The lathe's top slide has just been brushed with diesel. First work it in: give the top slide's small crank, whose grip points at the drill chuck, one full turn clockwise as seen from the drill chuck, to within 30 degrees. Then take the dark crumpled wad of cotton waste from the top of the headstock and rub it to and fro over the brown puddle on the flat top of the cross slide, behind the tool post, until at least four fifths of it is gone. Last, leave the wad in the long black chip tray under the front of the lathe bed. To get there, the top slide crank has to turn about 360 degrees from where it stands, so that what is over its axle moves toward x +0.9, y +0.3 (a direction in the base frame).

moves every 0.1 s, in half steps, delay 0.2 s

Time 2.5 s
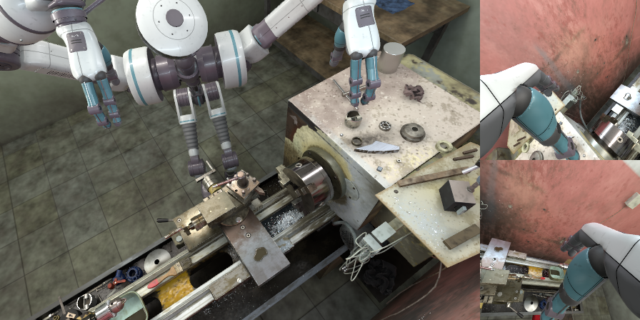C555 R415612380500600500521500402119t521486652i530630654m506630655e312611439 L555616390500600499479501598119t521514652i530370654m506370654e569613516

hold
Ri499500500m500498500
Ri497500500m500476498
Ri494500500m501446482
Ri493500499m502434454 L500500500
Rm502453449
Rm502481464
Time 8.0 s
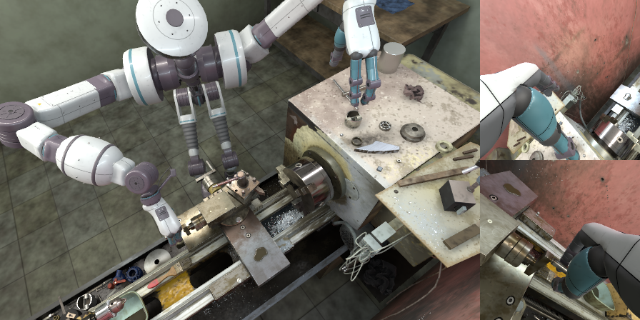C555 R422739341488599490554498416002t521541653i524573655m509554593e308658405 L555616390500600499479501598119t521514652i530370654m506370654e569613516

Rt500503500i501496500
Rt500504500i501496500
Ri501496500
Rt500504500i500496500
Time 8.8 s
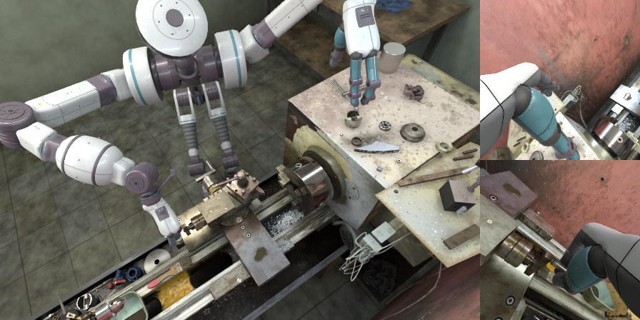C555 R422739341488599490554498416000t522548653i525567656m509554593e308658405 L555616390500600499479501598119t521514652i530370654m506370654e569613516

Rt502517493i504480492m500500496
R501500499t502521492i504477491 L499500499500498500500t500497501i500503501m500503500
R503502494m500500496 L499504499499494499500t500496501i500505501m500505500
R506504491t503528487i503470485m500500496 L497508494497488494500t500496501m500505500
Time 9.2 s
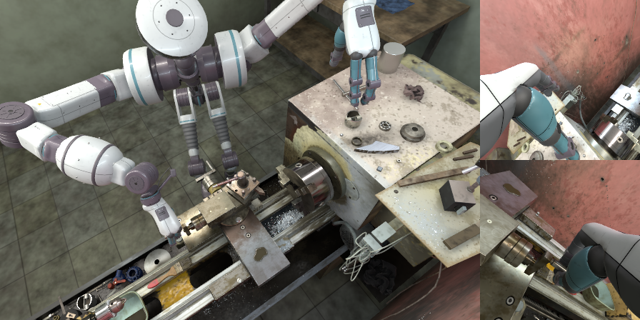C555 R422739341488599490554498416000t522550652i527564655m509554590e308658405 L555616390500600499479501598119t521513652i530370654m506370654e569613516

R507506487i504471485m500500496 L496514493497482492500t500497501i500502500m500501500
R510508484i504470485m500500496 L494520489497474489500t500492502i500503501m500502500
R510510482i505471486m500500496 L494524486496468487500t500498500i500501500
R510512482t505529488m500500496 L498528487494464486500t500496501i500503501
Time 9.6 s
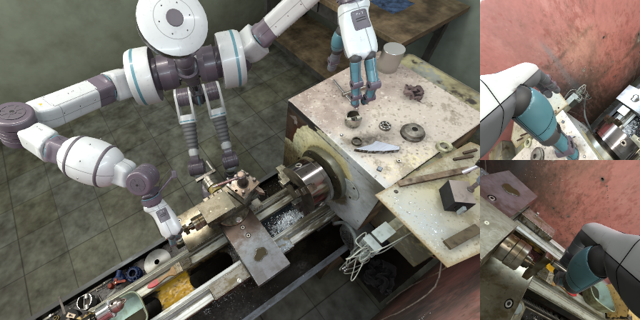C555 R424740339488599490554498416000t521550652i526563654m509554585e310658404 L554619389505600498467504594111t522507654i530376655m506375654e567611517

R511516483m500500496 L504532490493462485500t500491501i500507501m500504500
R511520483t506529487m500501497 L513534498494462486500t500502499i500499499m500501500e482482502
R510526484t506530487 L520536503494462486500i500497499e497498494
R508530486m500501499 L535542510496462487500e504504496
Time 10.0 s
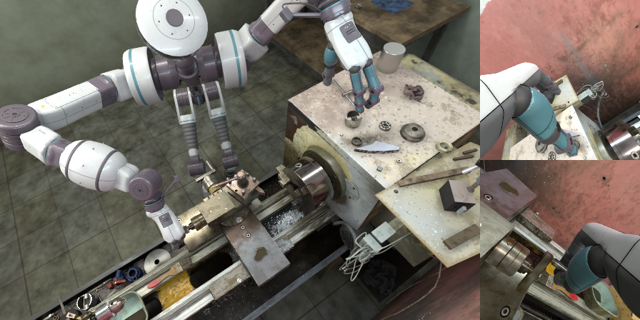C555 R426742336488599490554498416000t520550652i525563655m509554580e312658402 L555624387514599496447511584100t522500655i530382656m506378654e563606518

R506534491 L551548519496462490500
R503532497t505530487i506470485e506516491 L567550535496464493500
R497534506e500518494 L578550549497468494500
R494534511i506471485e494520497 L587548557499474499500
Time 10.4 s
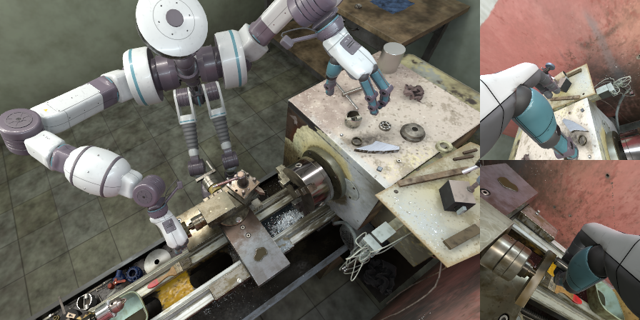C555 R427748333488599490554498416000t520550652i525563655m509556578e315661400 L563632390522598497428518567109t522507653i530377655m506377654e562606518

R490534516i506470485e492520500 L591542561499480501500
R487532521e484518504 L594540564500488503500
R483524526e482518507 L594534567500492506500
R481516531t505525489i506472487m500500499 L591532570501494507500
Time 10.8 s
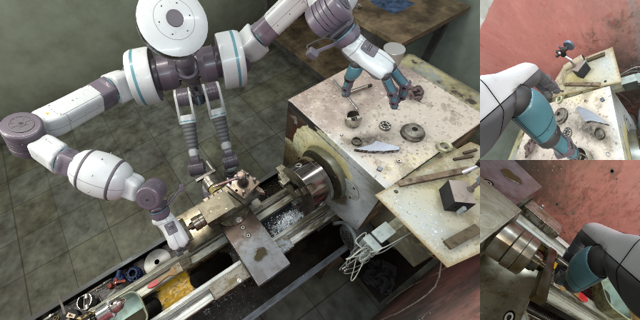C555 R426755335487599491554499416000t520552652i525564655m509556578e314664399 L583643402522598499417519553109t522507653i530377655m506377654e571616529

R479508536499500499500t503517493i504478491m500501497 L590528571501498507500
R478498537t502509496i503485495 L590526571500500508500e539574558
R476492541t504518492i505474489m500500499 L593524574500502508500e534576556
R476482541t505525488i507466484m500499502 L591522578502502510500
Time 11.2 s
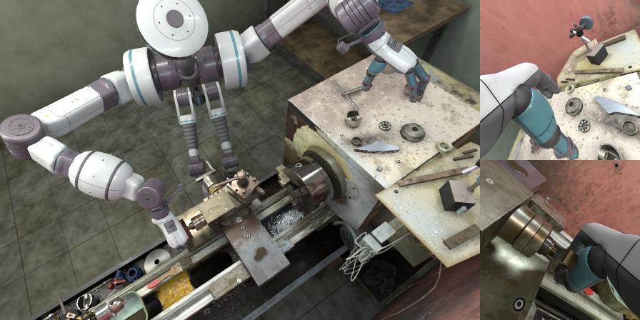C555 R424759338487599493554501416000t520553651i525567656m509557576e312666400 L599649413517599500415515551109t522507653i530377655m506377654e579628538

R481480534t505525489i505472487 L593522577502504510500
R488480524t506527488i506472486 L595526568502506510500
R490478518t506528487i506470485 L598528566502508513500
R490474516t506528488 L590524566503506511500
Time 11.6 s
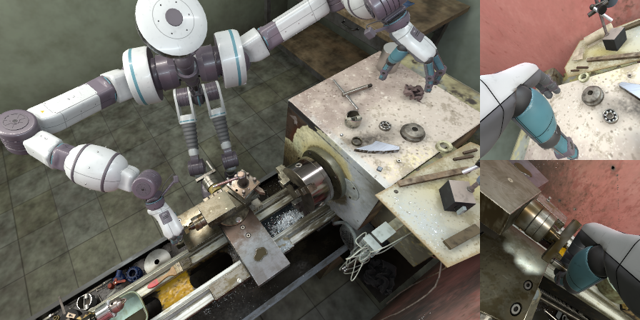C555 R419756346488599491554499416000t519551652i525564655m509556578e306666404 L620654430508600499416508554109t522507653i530377655m506377654e588651549

R492468514i506469485e486490514 L577516561502506510500
R493462510e487492513 L558510549503504506500
R497464506 L541508532501504504500
R501466499 L523506517
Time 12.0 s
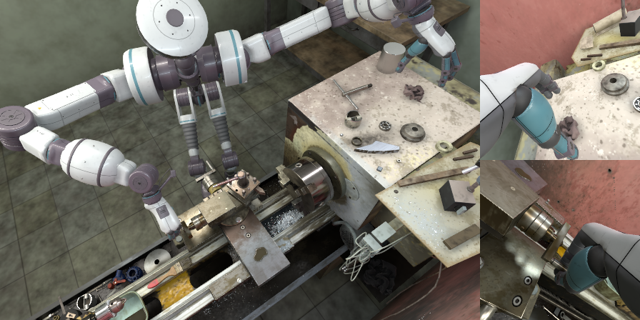C555 R418751348488599490554498416000t519552652i525564655m509556578e303664407 L634659440501600499418502557109t522507653i530377655m506377654e592664551

R504468493 L510502507
R507466490 L501498504
R508468486
R513474481
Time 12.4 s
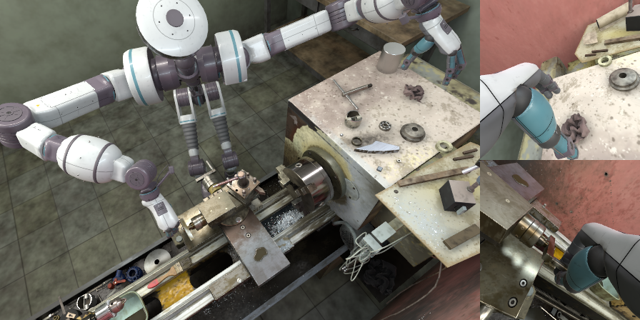C555 R418745348488599491554499416000t519552652i525564655m509556578e303662408 L638660443500600500419500558109t522507653i530377655m506377654e593669551

R514476477
R515484476 L501500501
R515490476e518500487
R513494479 L500500500
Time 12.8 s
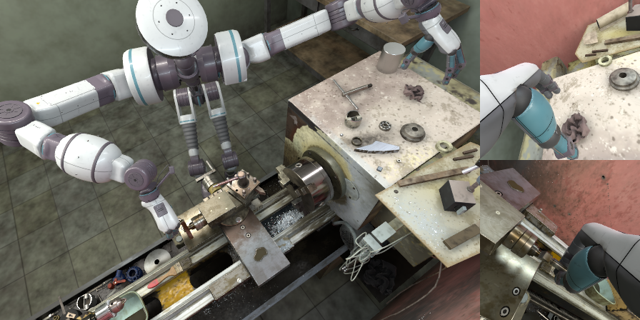C555 R420740344488599491554499416000t519552652i525564655m509556578e305658407 L638660443500600500419500558109t522507653i530377655m506377654e593669551

R510498484
R506498489
Rt507528488
hold
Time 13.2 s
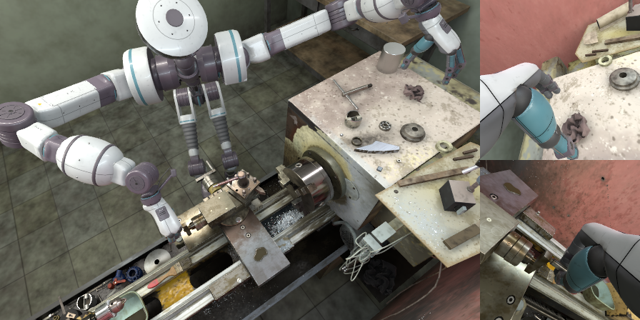C555 R422739341488599491554499416000t519552652i525564655m509556578e308658405 L638660444500600500419500558109t522507653i530377655m506377654e593669551

hold
R493500493t505522491i504476489 L500504500t500498500i500501500m500502500
R481500487t501508497i501492497 L497510500500498500500t500494500i500505500m500505500
R467500479t499500500i500501500 L496522499500496500500t500491500i500508500m500509500
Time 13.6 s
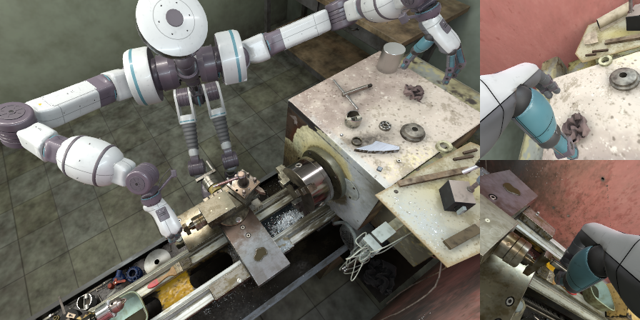C555 R423739340488599490554499416000t519551652i526564655m509556578e309658405 L638660444500600500419500558109t522507653i530377655m506377654e593669551

R459498474t499500500 L493530499500494500500t500495500i500509500m500505500
R460488475t500499500 L492542500500492500500t500495500i500504500m500505500
R469474481i500500499e478502517 L492548500500492500500i500504500m500504500
R483452489t501497500i499503500m500499502e486492514 L494554503501494501500t500492500i500503500m500503500
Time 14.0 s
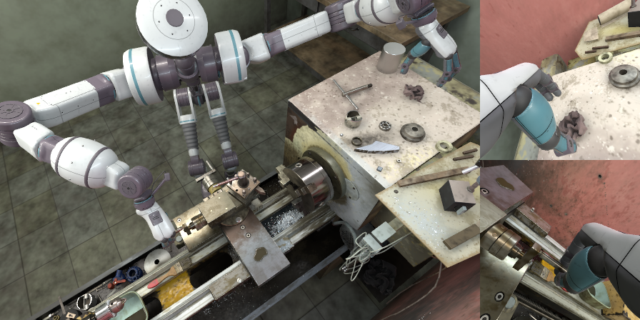C555 R417739336488599490554498416000t518549652i526566655m509556578e305659407 L637664443500600499417500556093t522499653i530386655m506385654e593671552

R489434497t502493500i499508500m500499506e490482516 L497554503501496501500t500499500i500499500
R487418507t502489501i498511500m500499507e485472524 L499548501t500497500i500501500m500502500
R475414517t501487501i498512500m500501506e475474534 L501538501t500502500i500500499m500501500
R465422524t501487501i498512500m500501505e468482538 L500526500i500501500
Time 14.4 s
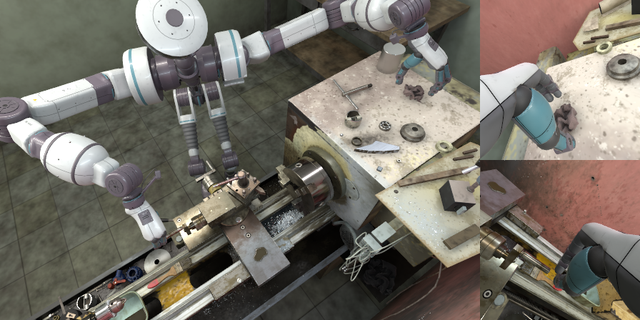C555 R413728334488599490554498416000t520545652i525571655m509555582e302657410 L636675444500600500415500552085t522494653i530388655m506388654e591670558

R463438526t501488500i499511500m500500503e466490537 L499516501
R472460523t501488500i499511500m500500503
R480476514t501488500i499511500m500500503 L500502500
R492488506t500488500i499511500
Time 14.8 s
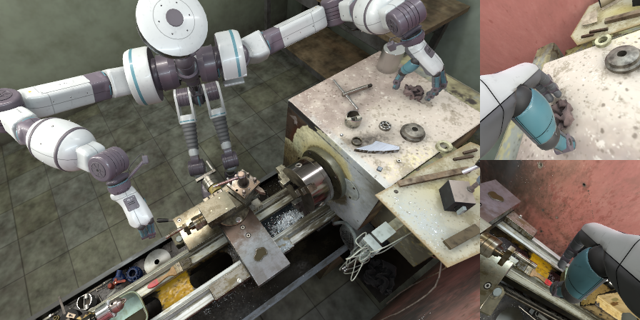C555 R406714339488599490554498416021t521529653i523586655m509556588e296654417 L636680444500600500415500552086t522495653i530389655m506389654e590669561

Rt500489500i499511500m500500502 L501502499
Rt500489500i500511500m500498503
Rt500489500i500511500
Rt500489500i500511500m500499501
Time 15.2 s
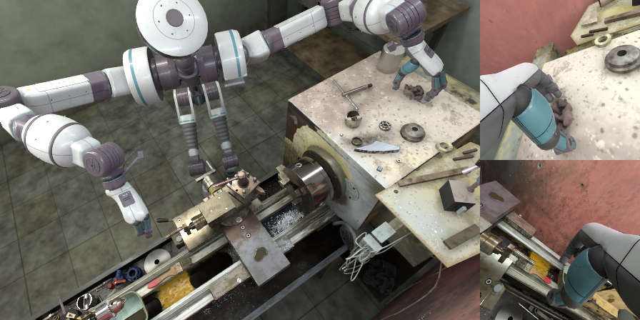C555 R405712341488599490554498416043t521514653i521600655m509556591e294653420 L636680444500600500415500552086t522495653i530389655m506389654e590669562

Rt500489500i500511500 L500500500
Rt500489500i500510500 L500504500
Rt500489500i500510500 L500508500
L500510500
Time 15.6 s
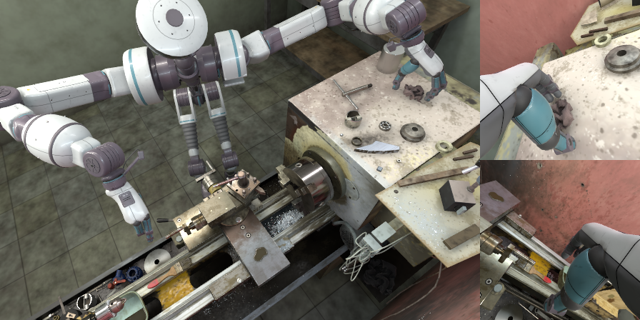C555 R405712341488599491554499416064t521500653i521615655m509554593e294653420 L636680444500600500415500552086t522495653i530389655m506389654e590669562

Rt500498500 L500510500
L500510500
L500500500
hold
